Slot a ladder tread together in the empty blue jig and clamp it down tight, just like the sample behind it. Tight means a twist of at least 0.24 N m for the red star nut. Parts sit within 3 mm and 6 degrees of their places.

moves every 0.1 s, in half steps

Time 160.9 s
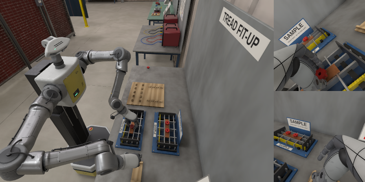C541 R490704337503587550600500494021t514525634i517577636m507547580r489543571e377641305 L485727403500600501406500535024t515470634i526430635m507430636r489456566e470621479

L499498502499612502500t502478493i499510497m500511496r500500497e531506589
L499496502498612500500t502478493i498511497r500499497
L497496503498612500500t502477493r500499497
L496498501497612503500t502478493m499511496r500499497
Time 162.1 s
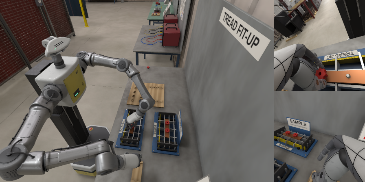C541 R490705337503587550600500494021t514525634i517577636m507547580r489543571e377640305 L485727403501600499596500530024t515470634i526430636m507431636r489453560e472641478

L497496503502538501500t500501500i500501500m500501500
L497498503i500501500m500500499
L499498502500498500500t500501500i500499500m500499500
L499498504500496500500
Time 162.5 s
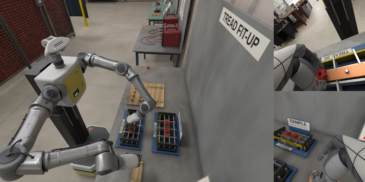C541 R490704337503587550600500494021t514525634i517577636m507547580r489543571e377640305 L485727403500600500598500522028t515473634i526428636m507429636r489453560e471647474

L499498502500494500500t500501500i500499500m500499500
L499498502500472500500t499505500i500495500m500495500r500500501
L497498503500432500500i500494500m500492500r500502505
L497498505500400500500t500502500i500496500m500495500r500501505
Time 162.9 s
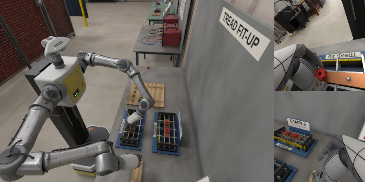C541 R490705337503586550600500494021t514525634i517577636m507547580r489543571e377640305 L485728403500600501585499553038t514477634i526423636m507423636r489454563e474643481

L497496505498390499500r500501506
L497494503498390499500r500501505
L496494501498390500500r500502504
L496496501496390501500r500502503
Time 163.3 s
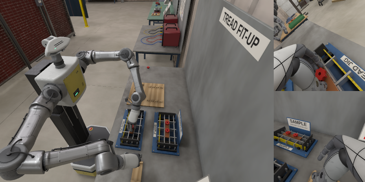C541 R490704337503587550600500494021t514525634i517577636m507547580r489543571e377640305 L485728403500600502529499596038t514476634i526423636m507422636r489456569e477630497

L496496501498388499500r500501502
L498496500498390499500
L498496500500390498500e450424410
L500498502500390498500e450450408
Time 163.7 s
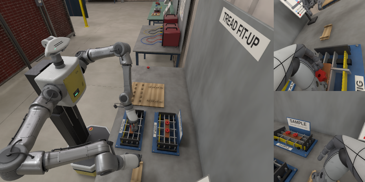C541 R490705337503587550600500494021t514525634i517577636m507547580r489543571e377641305 L485727402498600499442499581038t514476634i526423636m507422636r489457571e470613486

L501498506501388496500e464484425
L500498508501388496500e486522446
L496502509503390497500e508562465
L496502507504390499500e512584468
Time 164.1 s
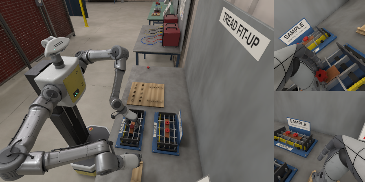C541 R490704337503587550600500494021t514525634i517577636m507547580r489543571e377641305 L485727403499600498401500513038t514476634i526423636m507422636r489457571e467616476

L495502505504390499500
L493500504504412499500t501496500i500505500m500504500
L490498502504452499500t501495500i500506500m500506500
L495498503504484499500t501495500i500506500m500506500
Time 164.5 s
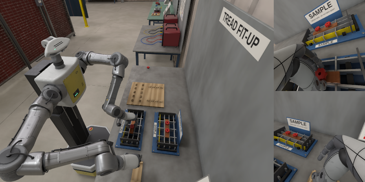C541 R490705337503587550600500494021t514525634i517577636m507547580r489543571e377641305 L485727403500600499408499462029t515472634i526428636m507427636r489457571e465625468

Lt501496500i500506500m500506500
Lt500501500i500501500m500506500
Lt500495499i499503499m500502499
Lt501486496i499507498m500505497r500500498
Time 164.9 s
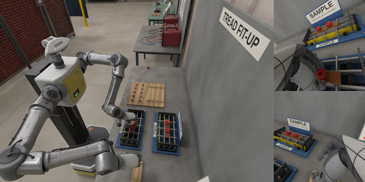C541 R490705337503587550600500494021t514525634i517577636m507547580r489543571e377641305 L485727404500600500408500462027t515472634i526430636m507430636r489457571e465626467

L498498500500524500500t502483496i499508498m500506497r500500497
L498498500500568500500t501484496m500506497r500500497
L499498502498600500500t501484496i498509497m500507497r500500497e530484571
L499498502498612500500t501483495m500508497r500500497
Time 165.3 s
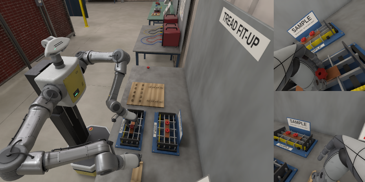C541 R490704337503587550600500494021t514525634i517577636m507547580r489543571e377641305 L485727403500600501401500514025t515471634i526430636m507430635r489457567e469623476

L499496502498612500500t502481495i498510497m500509497r500500497e530494587
L498496500498612500500t502479494i499511497r500499497
L498496500498612500500t502478494m500510497r500499497e522506577
L497496503499612502500t502478493m500510496r500499497
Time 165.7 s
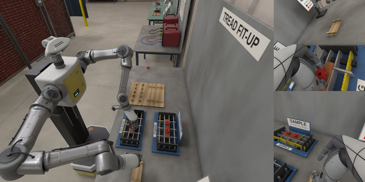C541 R490704337503587550600500494021t514525634i517577636m507547580r489543571e377641305 L485727403501600501444500583024t515471634i526431635m507430636r489456563e474622493

L497498503499612502500t502477493
L498498500497612503500t502478493r500499498
L497496503497612503500t502478493e496508468
L497496503499612502500t502478494r500498499
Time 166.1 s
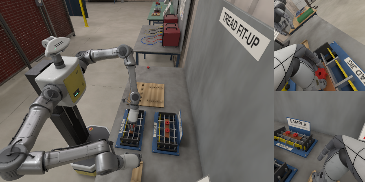C541 R490704337503587550600500494021t514525634i517577636m507547580r489543571e377641305 L485727403501600500524500597024t515470634i526431636m507430635r489454560e474621494

L496496501500612502500t502478493
L496496499500612502500t502478493e494574436
L496496499500612500500t502478493e497610439
L497496503500612500500t502477493m499508496e486626429
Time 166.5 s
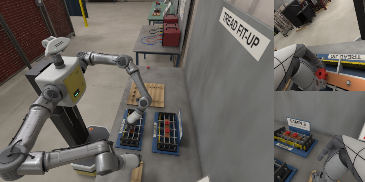C541 R490705337503587550600500494021t514525634i517577636m507547580r489543571e377641305 L485728403501600499588500547024t515471634i526431635m507431635r489453560e473634481

Re506510500 L497496503502584501500t501489497i499505498m500504498e476604432
Re511500501 L499496502504538501500t500501500i500501500m500501500
L497498503502506500500i500501500m501500500
Lt500501500i499500500
